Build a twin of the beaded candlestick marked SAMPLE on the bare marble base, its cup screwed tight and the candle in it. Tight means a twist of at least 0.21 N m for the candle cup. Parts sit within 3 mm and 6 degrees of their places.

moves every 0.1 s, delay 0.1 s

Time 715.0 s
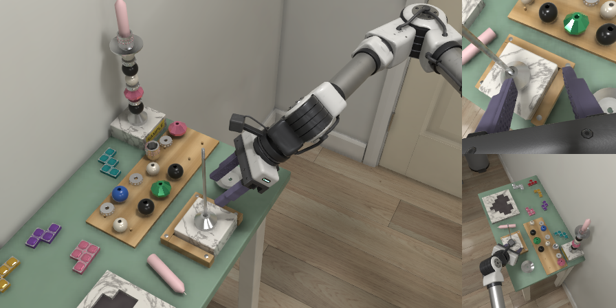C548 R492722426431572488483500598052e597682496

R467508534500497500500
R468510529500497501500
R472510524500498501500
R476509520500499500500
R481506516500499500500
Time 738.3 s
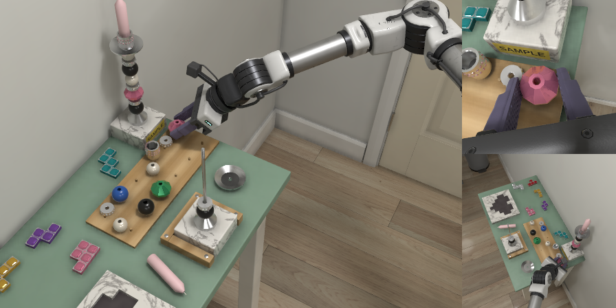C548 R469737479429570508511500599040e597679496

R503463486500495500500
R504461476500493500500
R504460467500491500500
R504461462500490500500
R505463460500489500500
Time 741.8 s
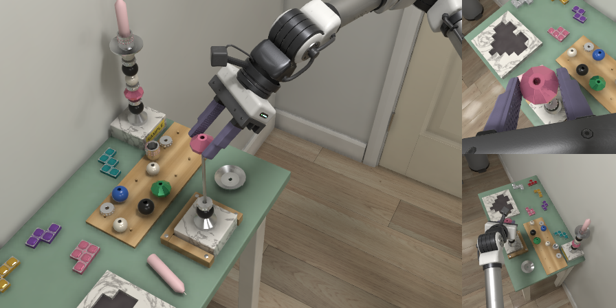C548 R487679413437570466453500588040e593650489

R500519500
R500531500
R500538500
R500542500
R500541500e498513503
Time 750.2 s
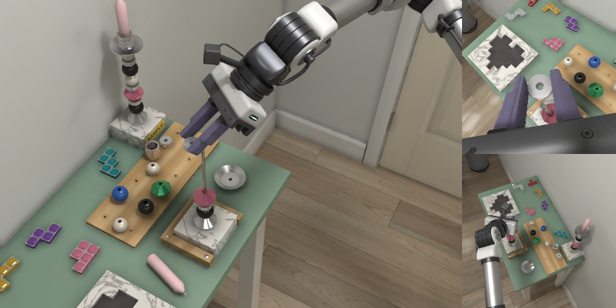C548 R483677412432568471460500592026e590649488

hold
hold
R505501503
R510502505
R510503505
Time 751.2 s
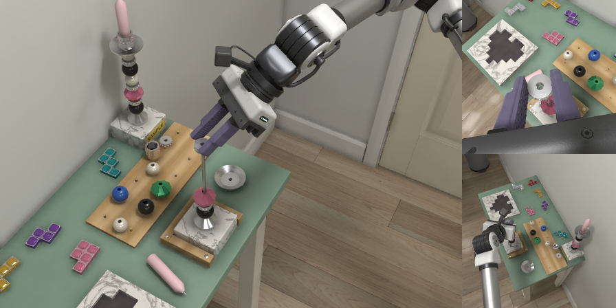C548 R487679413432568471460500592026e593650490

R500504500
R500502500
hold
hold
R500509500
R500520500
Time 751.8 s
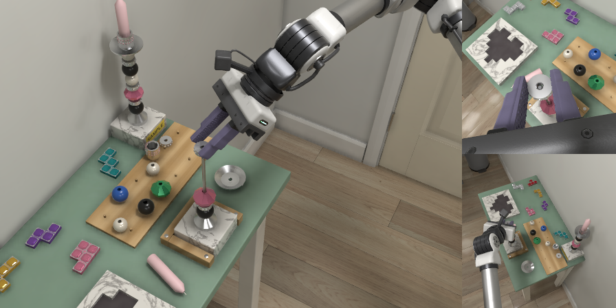C548 R487680413432568471460500592026e593651490

R500531500
R500537500
R500538500
R500534500
R500529500
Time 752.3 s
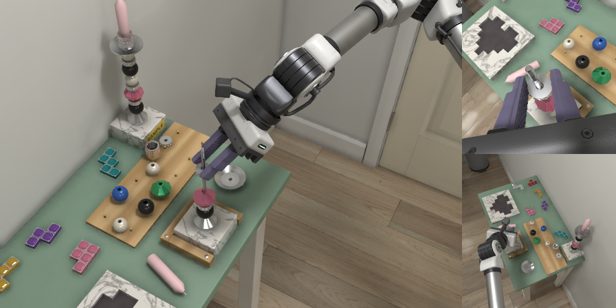C548 R487696413432568471460500592026e592657491

R500524500
R500518501
R500513500
R500508500
hold
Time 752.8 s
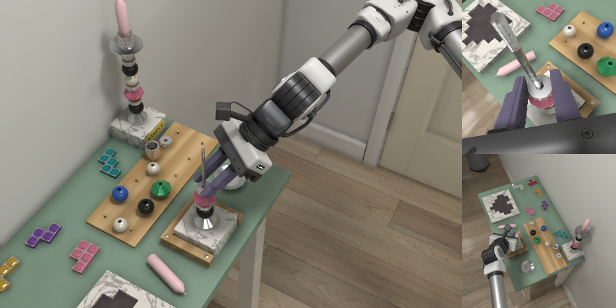C548 R487708413432568471460500592026e591664492

hold
R500500500500500500500
hold
hold
hold
R500501500500500500512
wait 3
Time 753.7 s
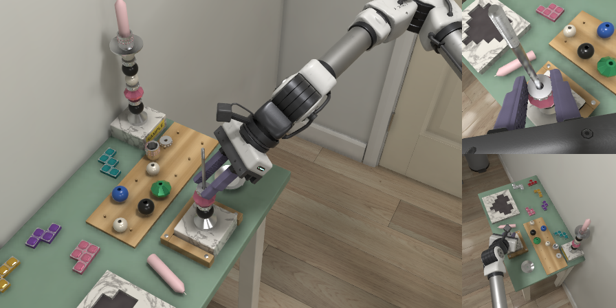C548 R487708413432567471460499592026e592664493

R500499500
R505496502
R512493506
R515489510500500499500
R514487512
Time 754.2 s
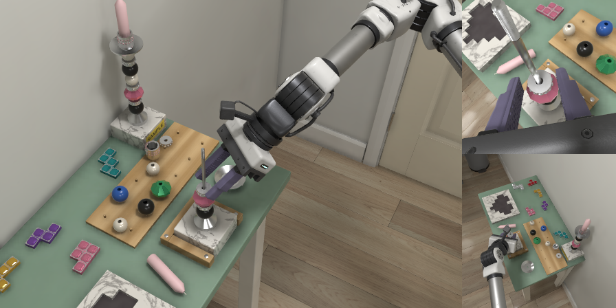C548 R489706414432567471460499592038e594663493

R507487517
R498489523500499500500
R485494525500498500500
R475500522500498500500
R465508516500498500500
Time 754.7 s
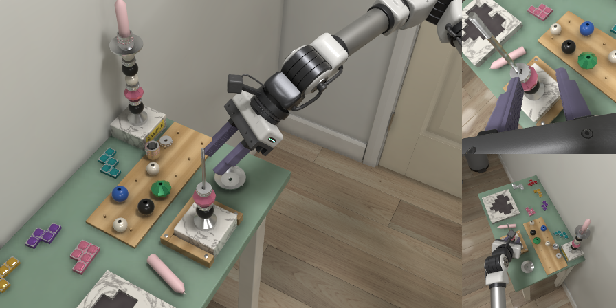C548 R490701424433568470459500591038e602662495

R458515509500498500500
R455522501500497499500
R455526493500497500500
R457529487500497500500
R460530483
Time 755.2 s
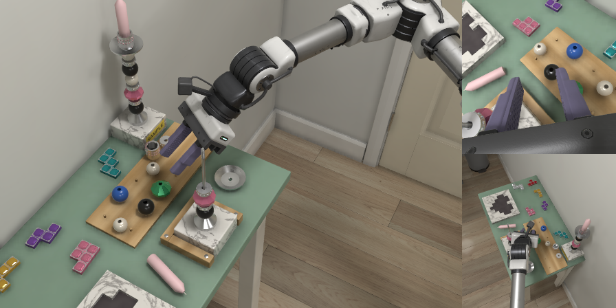C548 R469709427435568466454500589038e586670491

R463529481501498500500
R467527481501498500500
R473523483
R479520485500499500500
R484514488
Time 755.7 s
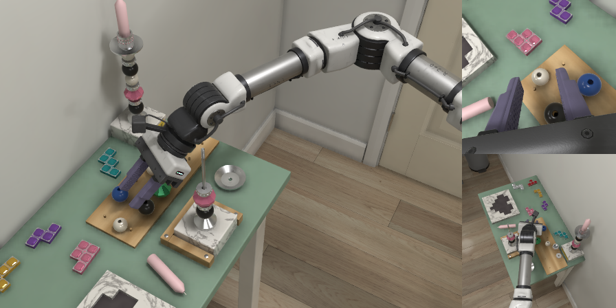C548 R451724418437569464451500587038e568679481

R488510491
R493505495500500501500
R498502498
hold
hold
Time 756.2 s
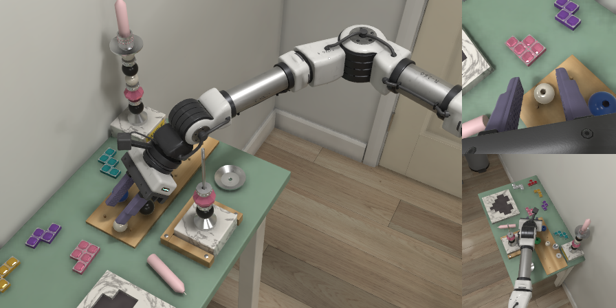C548 R445728414437568463450500586038e563682476

R500506500500499500500
R500511500500497500500
R500517500
R500519500500498500500
R501517499
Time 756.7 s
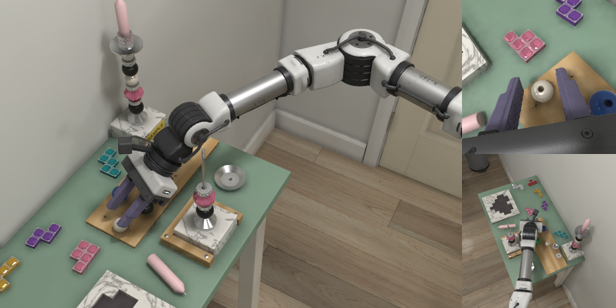C548 R446732415438568462448500585038e563685476

R500514499
R500509500
R500506501
hold
hold
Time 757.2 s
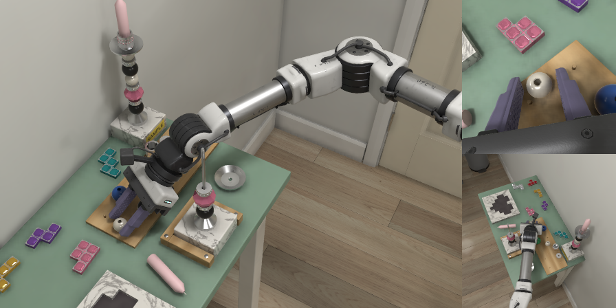C548 R446739414438568461447500585038e563688476

hold
R500500500500500500482
hold
hold
hold
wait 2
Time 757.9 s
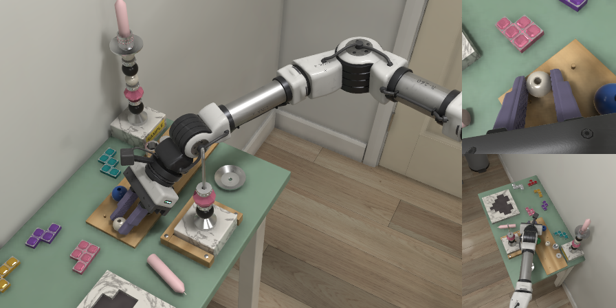C548 R446739414438568461447500585026e563688476

R500495500500500500493
R500486500500500500504
R501473500500501500500
R502461502
R504452504500502500500
R507448506500503500500
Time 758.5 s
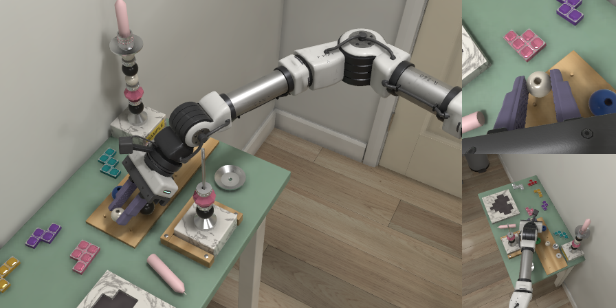C548 R446729415438568462448500585026e563683477

R510446507500503500500
R513446508500504500500
R518448506500504499500
R524450504500504499500
R530454500500504500500
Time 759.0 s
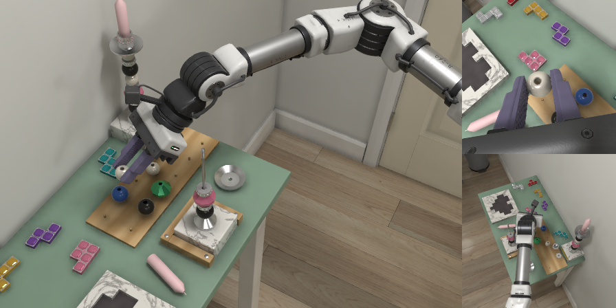C548 R452701418436569466453500588026e569667481

R536460495500504500500
R540467491500503500500
R541475489500503500500
R538482489
R533486490500501499500
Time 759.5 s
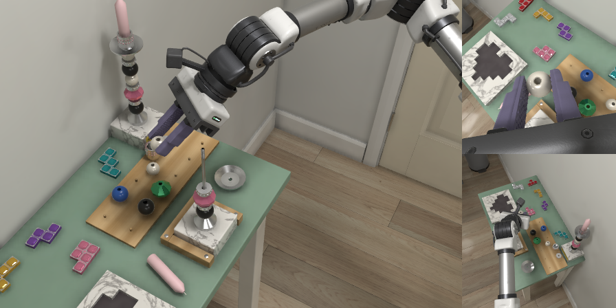C548 R471681416433568471460500592026e583652485

R526489491
R519492493e507503505
R511496497e501511505
R504498499e499509503
hold
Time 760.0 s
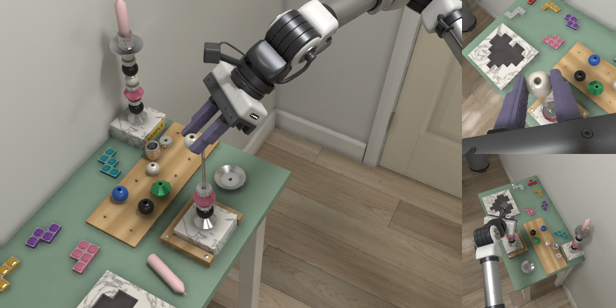C548 R483676412433569472461500592026e589649488

hold
hold
R505501502
R510502504
R510503504
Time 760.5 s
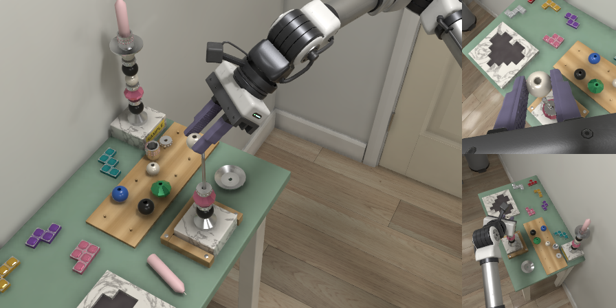C548 R485676412433569471460500592026e589650488

R506504503
R502505501
R500506500
R500506500
R500506500
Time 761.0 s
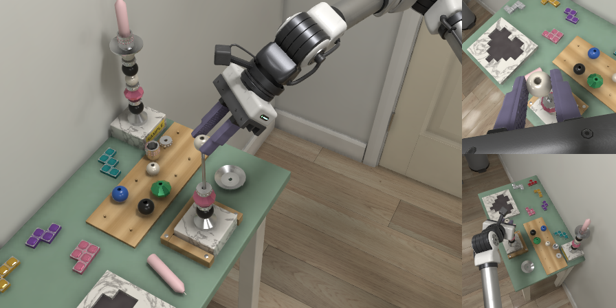C548 R487678413433569471460500592026e592651490

R500504500
hold
hold
hold
R500508500
R500518500
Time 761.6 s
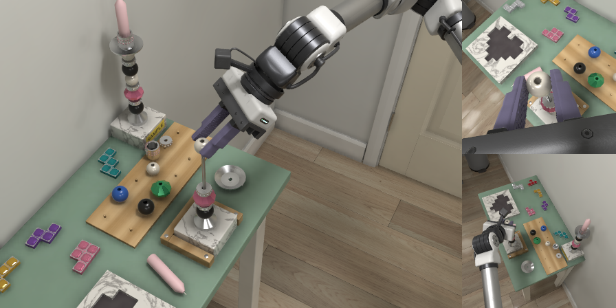C548 R487680413433569471460500592026e592652490

R500528500
R500533500
R500535500
R500532500
R500527500
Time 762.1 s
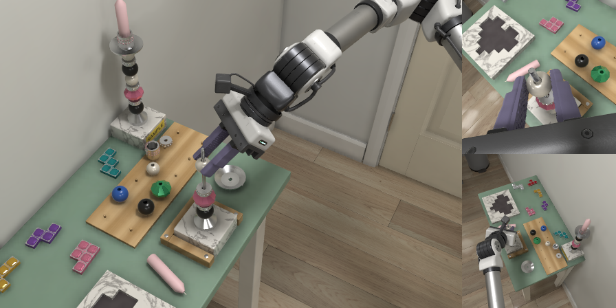C548 R487694413433569471460500592026e592658491

R500522500
R500516500
R500512500
R500507500
hold
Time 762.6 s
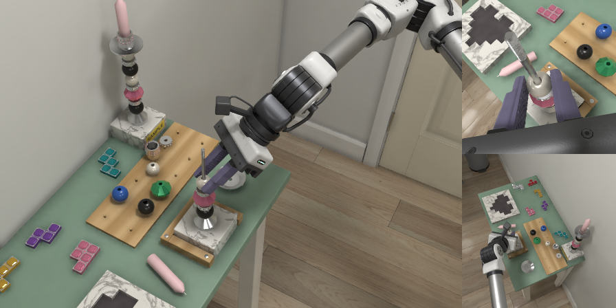C548 R487704413433569471460500592026e591664492

hold
R500501500500500500518
hold
hold
hold
hold
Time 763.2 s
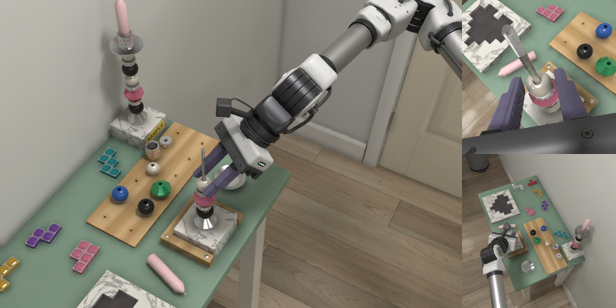C548 R487705413433568471460500592042e591664493

R500500500
R504497502
R510493505
R515489509
R516488512
R512490518
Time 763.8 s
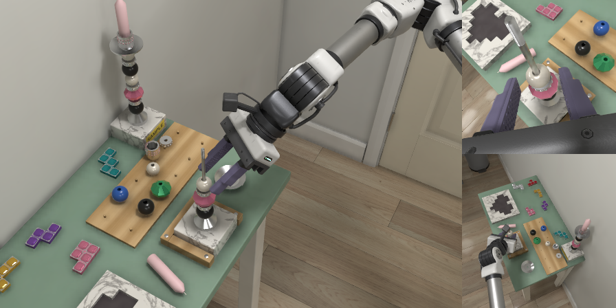C548 R491702415433568471460500592044e595663494

R504494525500499499500
R492501529
R481509530
R471518526500499500500
R463525519500498500500
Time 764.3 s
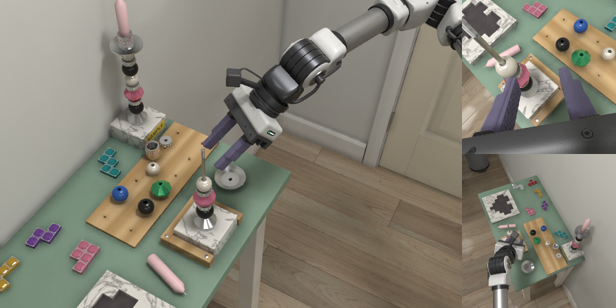C548 R490701428434569471460500592044e603665496

R459530510501498499500
R458532502
R460531494501499500500
R463530489500499500500
R469527487500499500500
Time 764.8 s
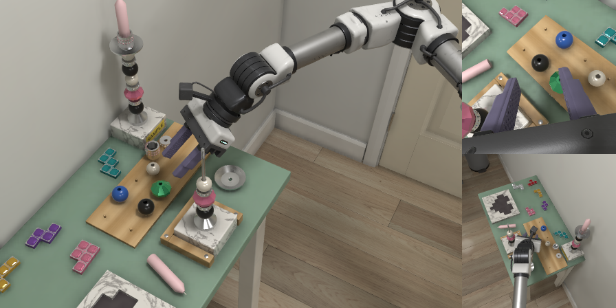C548 R470716432436570469457500590044e587675492

R476523486
R483516487
R488512489
R492507493
R497503497
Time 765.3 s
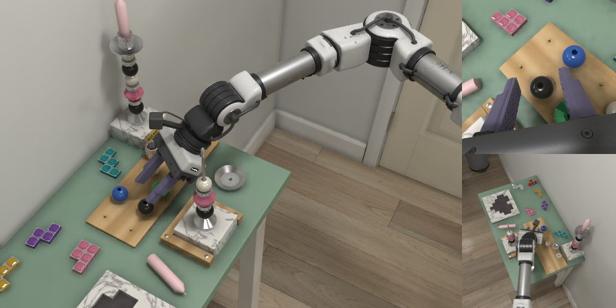C548 R458727426436570468456500590044e575681486

hold
hold
hold
R500506500500498500500
R499512500500497500500
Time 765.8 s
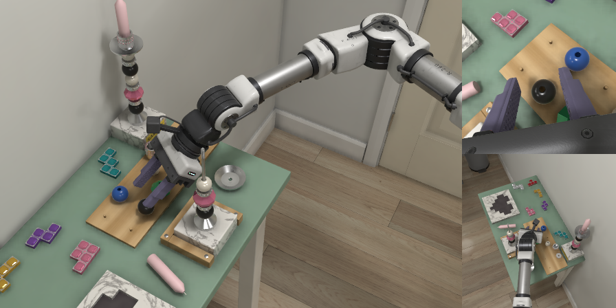C548 R457728425436570468456500590044e574681485

R499517499500497500500
R500519499
R500517500
R500514500
R500510500
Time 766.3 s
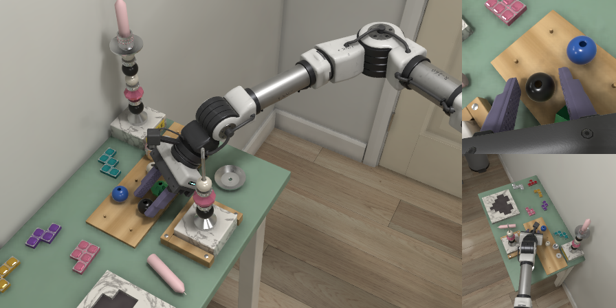C548 R457737425437570466453500588044e574686485

R500506500
hold
hold
hold
R500500500500500500482
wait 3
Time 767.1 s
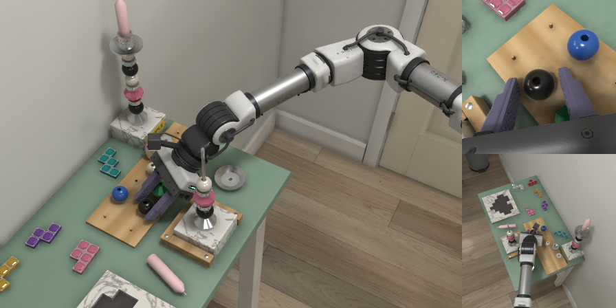C548 R457739425437570466453500588044e574688485

hold
hold
R500495500
R500487500500500500493
R501478502500500500504
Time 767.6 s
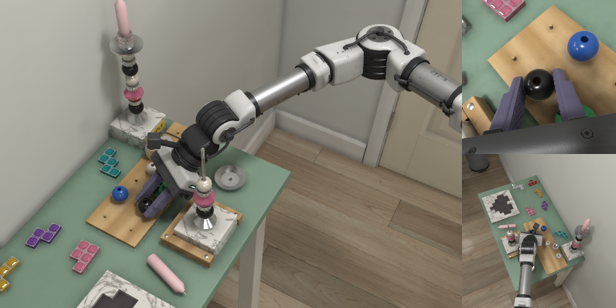C548 R457738424437570466453500588032e574687485

R502473504
R504466505
R506458506500501499500
R509451506
R512449504500502500500
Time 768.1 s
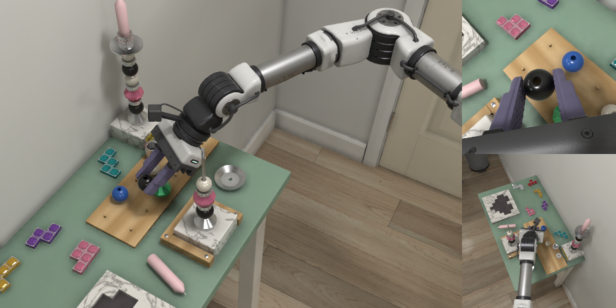C548 R459720427437570467453500589032e576679486

R515449500500502500500
R518449495500502500500
R521451489500502500500
R523454484500503500500
R524459481
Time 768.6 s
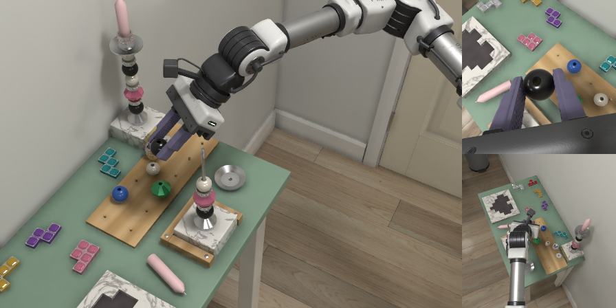C548 R468693425436570470457500590032e582664488

R524465478500502500500
R523472478e509474496
R520478480500501500500
R516484484
R512490488
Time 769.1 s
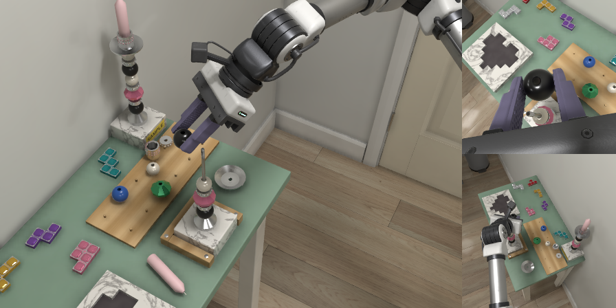C548 R480677414434570472460500592032e587650487

R507494492
hold
hold
hold
R507502503503500499500
R513503506505500498500e506500503
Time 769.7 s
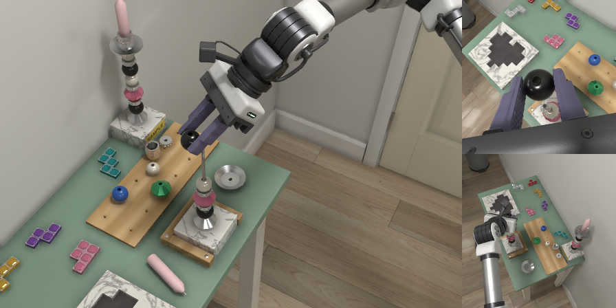C548 R482675411435570472460500592032e588647486

R513503505504500498500e503508505
R507503503e499512504
R502505501e499509503
R500506500
R500506500
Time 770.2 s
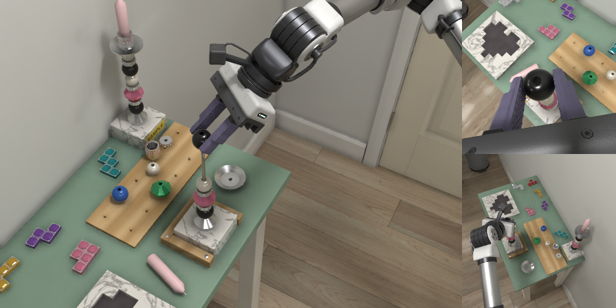C548 R487677413436573475460496592032e590650488

R500506500
R500504500
R500502500
hold
hold
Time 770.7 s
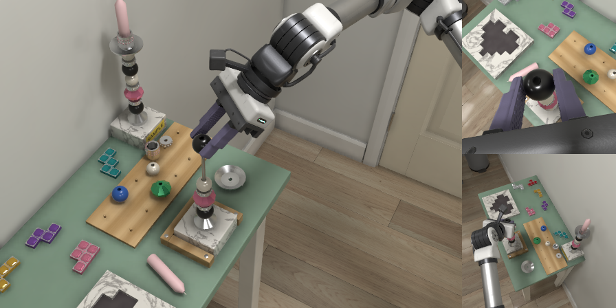C548 R487679413436573475460496592032e589651488

R500509500
R500519500
R500527500
R500531500
R500529500
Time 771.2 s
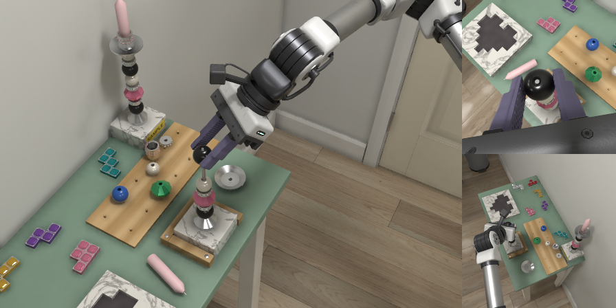C548 R487688413436573475460496592032e589654489

R500524500
R500518500
R500514500
R500507500
hold
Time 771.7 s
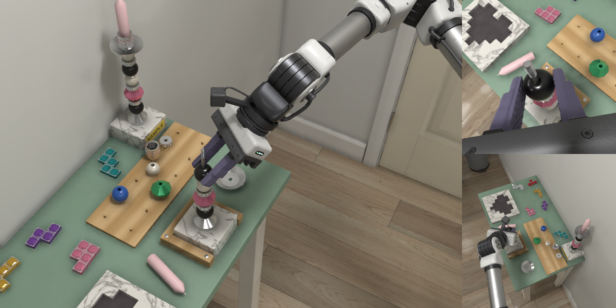C548 R487698413436573475460496592032e589659490

R500501500
hold
R500501500500500500510
hold
hold
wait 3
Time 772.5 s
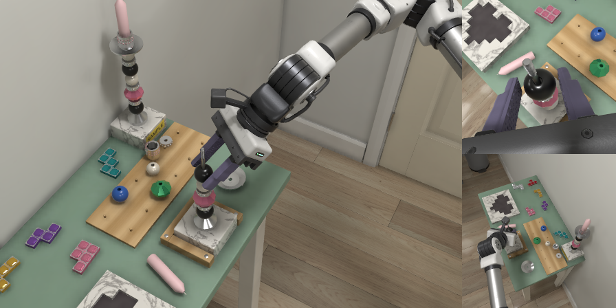C548 R487699413436573475460496592042e589659491

R501498501
R505492502
R510486505
R513482509
R512482514
R507488525
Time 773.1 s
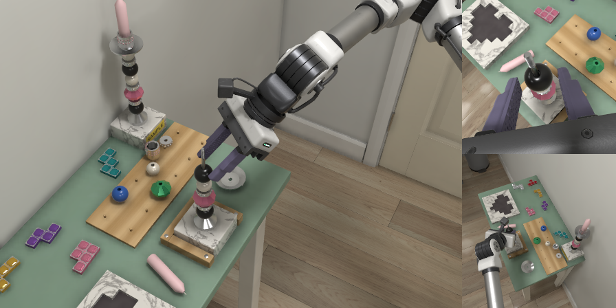C548 R491694415436573475460496592042e593657492

R502497535499501500500
R494507543
R487516547499500501500
R480524546499500501500
R477528543
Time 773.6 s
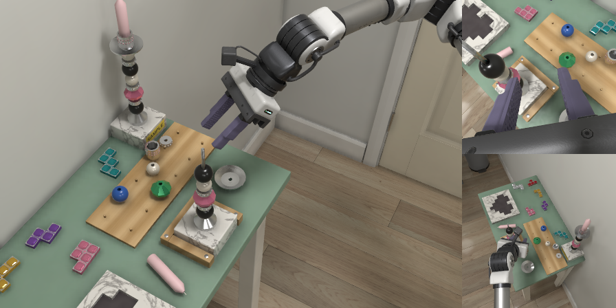C548 R490693434436572475461497592042e603663496

R474531539499501501500
R473533536499501501500
R472535534499500501500
R472535532499500501500
R473534529499501501500
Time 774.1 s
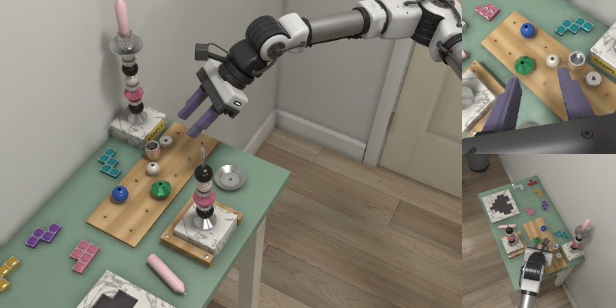C548 R477710454435571473461499592042e601678497

R475532527
R479526524
R484521521499500500500
R489515516
R492510511
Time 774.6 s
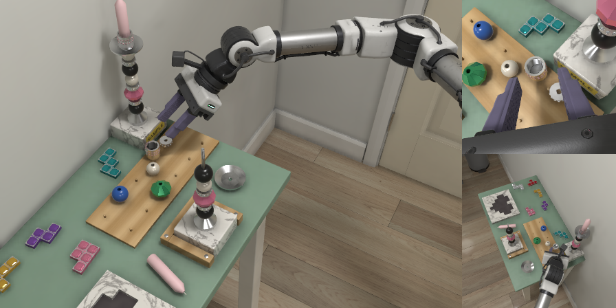C548 R465726468434570472461500592042e593689494

R496505506
hold
hold
hold
R500500500500501500492
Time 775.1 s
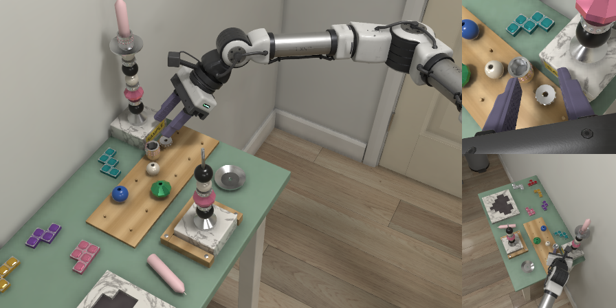C548 R463728471434570472461500592042e592691493

hold
hold
hold
R500501500
R500505500
R500511500
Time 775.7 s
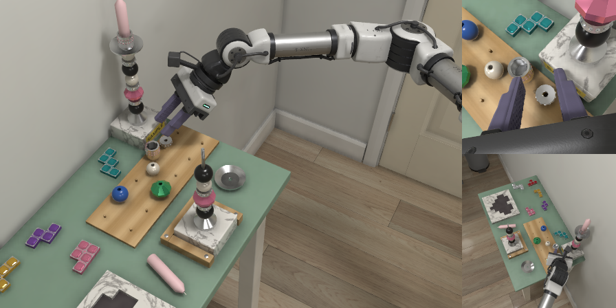C548 R463729471434570472462500592034e592690493

R500517500500500501500
R500520500
R500519500
R500515500
R500510500
